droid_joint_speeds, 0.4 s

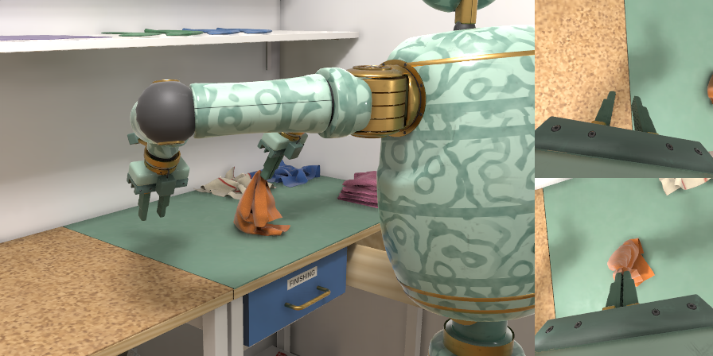R joints 94 3 -94 88 85 -95 107, 539 70 957, 49 9 -87, 18 -98 1, 2. L joints 99 72 -104 107 89 -65 55, 530 383 924, 42 -4 -91, -8 -100 1, 30. Torso joints 307. Base. Camera -603 995 1312, 75 -61 -24, -63 -78 0

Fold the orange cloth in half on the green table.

[-0.18, -0.29, -0.10, -0.29, -0.21, 0.10, 0.04, 0.96, 0.00, 0.00, 0.00, 0.00, 0.00, 0.00, 0.00, 0.73, 0.000, 0.000, 0.000, 0.000]
